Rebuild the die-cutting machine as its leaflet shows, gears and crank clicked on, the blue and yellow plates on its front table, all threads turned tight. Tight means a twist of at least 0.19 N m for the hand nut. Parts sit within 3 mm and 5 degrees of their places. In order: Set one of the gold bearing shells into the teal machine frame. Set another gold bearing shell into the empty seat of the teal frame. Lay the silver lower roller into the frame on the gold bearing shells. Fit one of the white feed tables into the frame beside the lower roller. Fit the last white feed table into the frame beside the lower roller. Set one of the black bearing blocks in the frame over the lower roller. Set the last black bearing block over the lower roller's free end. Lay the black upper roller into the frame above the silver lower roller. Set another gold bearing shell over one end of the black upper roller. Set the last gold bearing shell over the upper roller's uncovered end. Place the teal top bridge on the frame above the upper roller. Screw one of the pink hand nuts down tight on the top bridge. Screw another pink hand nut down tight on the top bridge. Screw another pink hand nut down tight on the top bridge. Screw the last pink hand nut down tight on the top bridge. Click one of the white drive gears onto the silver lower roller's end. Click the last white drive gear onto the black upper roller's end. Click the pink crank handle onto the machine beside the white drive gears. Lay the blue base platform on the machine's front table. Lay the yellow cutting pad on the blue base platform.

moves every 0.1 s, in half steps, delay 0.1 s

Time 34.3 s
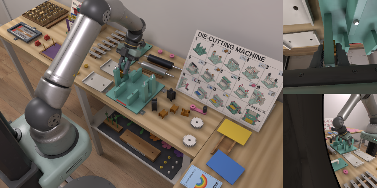C548 R470726491461579452578501438025e462624457

R498524499483498512500
R498536499490500506500
R500540500496500503500
R500526500
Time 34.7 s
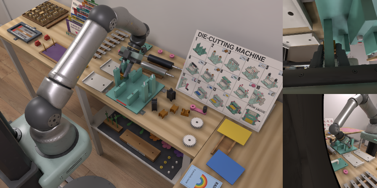C548 R469732491455571445578501438025e465634462

hold
R500502500
hold
R500500500
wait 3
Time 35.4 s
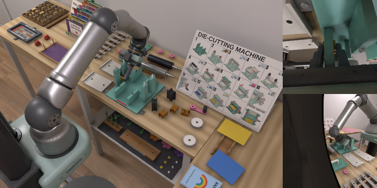C548 R469734491455570445579501438025e465635462

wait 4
R500500500500500500510
R500500500500500500508
hold
hold
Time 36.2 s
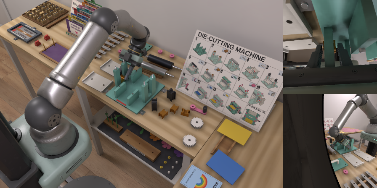C548 R469734491455570445579501438033e465635462

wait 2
R513482515
R525462532
R532450539
R533442538502498501500
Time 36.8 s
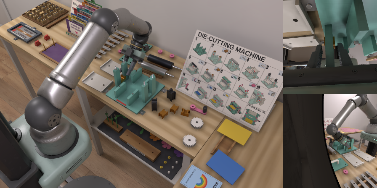C548 R474727497455570445578501438033e465636462

R527422524514486504500
R521400503526474510500
R531390481536464513500
R549400466541456512508
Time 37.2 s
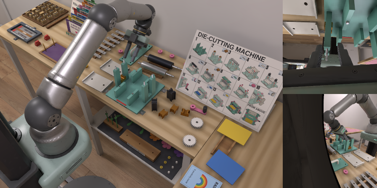C548 R480707498460577451588516455033e464624455

R568426444543450511500
R581458427543444511500
R587492417542442509500
R588516416541440506500
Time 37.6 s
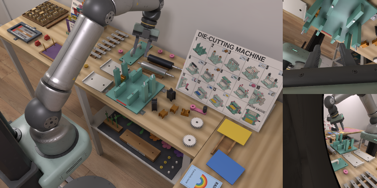C548 R498697483471589465595531502041e467609436

R588534416538438504500
R587546419535438501500
R584554420534436498500
R582560419531436495500
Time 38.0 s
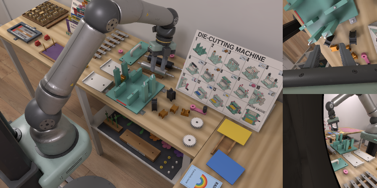C548 R517706465483596480581525553041e473605419

R579566422528438493500
R577570426527440490500
R573574428523442489500
R565576433519448489500
